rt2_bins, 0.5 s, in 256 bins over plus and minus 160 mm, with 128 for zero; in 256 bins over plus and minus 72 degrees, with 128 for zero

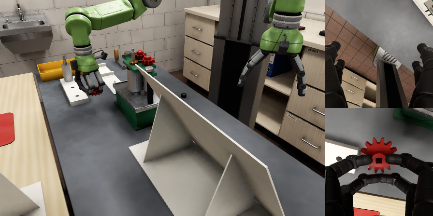R 651 -240 919, 0 0 -100, 4 100 0, 17, tips 18 -16 130, 18 17 130, -18 5 129, -18 -5 129. L 456 335 1059, 0 0 -100, 32 -95 0, 126, tips 18 74 147, 18 -74 147, -18 -74 147, -18 74 147. Base. Camera 1089 503 1345, -64 -56 -52, -65 76 -1

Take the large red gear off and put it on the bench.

0 88 97 94 128 128 101 250 128 128 128 128 128 128 128 128 128 128 128 128 128 128 128 128 128 128 0 128 128 128 128 128 128 128 128 128 128 128 128 128 128 128
